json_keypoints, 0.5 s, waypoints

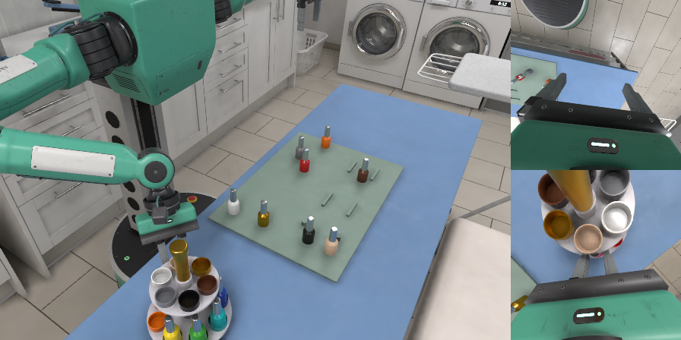R 488 -471 82, 35 -25 -91, -58 -82 0, 26. L 338 421 310, 1 0 -100, 0 100 0, 110. Base. Camera 881 -823 721, -41 68 -61, 85 52 1
{"right": {"points": [446.8, -441.1, 190.9, 501.7, -451.8, 82.2, 474.9, -489.5, 82.2]}, "left": {"points": [337.6, 420.9, 429.8, 338.3, 486.3, 310.0, 338.3, 356.3, 309.6]}, "base": [0.0, 0.0, 0.000]}

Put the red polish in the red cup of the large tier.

{"right": {"points": [403.4, -370.7, 217.3, 460.1, -374.0, 108.7, 435.2, -417.7, 108.6]}, "left": {"points": [336.6, 421.0, 430.1, 337.5, 486.3, 310.2, 337.5, 356.3, 309.9]}, "base": [0.1, 0.1, 0.000]}
